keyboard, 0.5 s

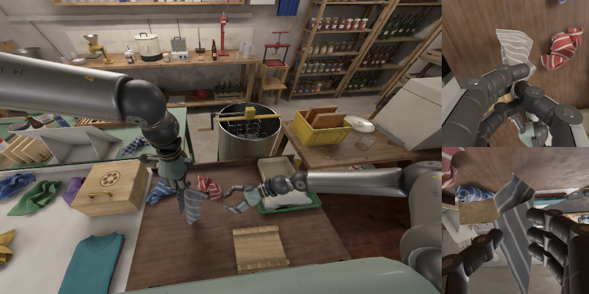R 28 629 270, -89 44 -10, 11 0 -99, 25, tips 0 -22 145, 23 21 146, 0 21 146, -23 21 147. L -131 437 250, 0 100 0, 18 0 98, 0, tips 0 8 145, 23 5 144, 0 -10 149, -23 4 144. Base. Camera 778, 0 73 69, 100 0 0

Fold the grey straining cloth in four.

R> a19 r3 w2 k1 j5 L> d1 r1 s1 e10
